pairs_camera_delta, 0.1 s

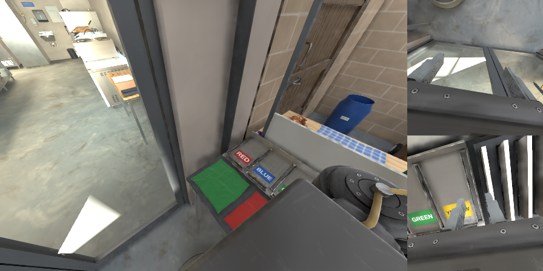R 725 313 509, 15 64 75, 60 54 -58, 37. L -531 262 173, 0 73 68, -85 36 -38, 110. Base. Head -32 43. Camera 764, 0 -73 -68

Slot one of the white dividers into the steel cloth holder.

R: position x=+11 y=+37 z=+9 rotation rx=-1.5 ry=-1.5 rz=+1.2 | L: position x=+0 y=+0 z=+0 | base forward=+0 left=+0 turn_left=+0.0 | head pan=+0.1 tilt=+0.0
